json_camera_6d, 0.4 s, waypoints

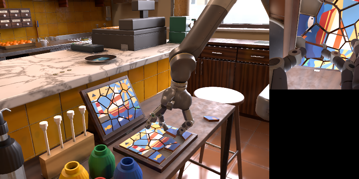R 152 155 921, -6 93 38, -87 -23 43, 36, tips 0 -31 176, 30 95 176, 0 28 177, -30 95 176. Base. Camera 517, -3 -94 -33
{"arm": {"position": [0.152, 0.155, 0.921], "rotation": [-0.482, 0.304, -0.822, -0.874, -0.228, 0.429], "gripper": 0.036, "thumb": [0.000, -0.031, 0.176], "index": [0.030, 0.095, 0.176], "middle": [0.000, 0.028, 0.177], "ring": [-0.030, 0.095, 0.176]}, "base": [0.000, 0.000, 0.000]}

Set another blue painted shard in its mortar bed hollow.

{"arm": {"position": [0.117, 0.189, 0.844], "rotation": [-0.658, 0.261, -0.706, -0.750, -0.304, 0.587], "gripper": 0.021, "thumb": [0.000, -0.023, 0.174], "index": [0.030, 0.095, 0.176], "middle": [0.000, 0.017, 0.174], "ring": [-0.030, 0.095, 0.176]}, "base": [0.000, 0.000, 0.000]}
